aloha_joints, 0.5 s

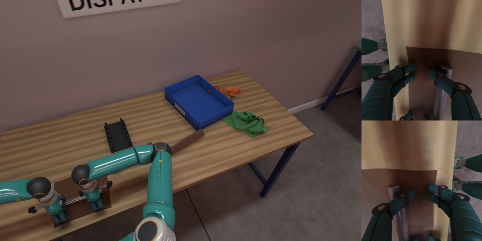R joints 99 49 -66 122 89 -95 -85, 381 -61 22, 0 0 -100, -100 0 0, 27, tips 0 -23 146, 12 21 147, -12 22 147. L joints 123 57 -94 124 -82 72 90, 385 81 24, 0 0 -100, 100 0 0, 27, tips 0 23 146, 12 -22 146, -12 -22 147. Torso joints 411. Base. Camera -136 -221 977, 63 -28 -72, -39 -92 1
[2.148, 0.989, -1.648, 2.163, -1.423, 1.248, 1.577, 0.22, 0.000, 0.023, 0.146, 0.012, -0.022, 0.146, -0.012, -0.022, 0.147, 1.733, 0.854, -1.148, 2.135, 1.549, -1.653, -1.486, 0.21, 0.000, -0.023, 0.146, 0.012, 0.021, 0.147, -0.012, 0.022, 0.147, 0.411, 0.000, 0.000, 0.000]

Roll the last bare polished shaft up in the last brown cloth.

[2.138, 0.984, -1.653, 2.165, -1.438, 1.241, 1.584, 0.21, 0.000, 0.023, 0.146, 0.012, -0.021, 0.146, -0.012, -0.022, 0.147, 1.726, 0.854, -1.151, 2.141, 1.540, -1.650, -1.482, 0.21, 0.000, -0.022, 0.146, 0.012, 0.021, 0.147, -0.012, 0.022, 0.147, 0.411, 0.000, 0.000, 0.000]
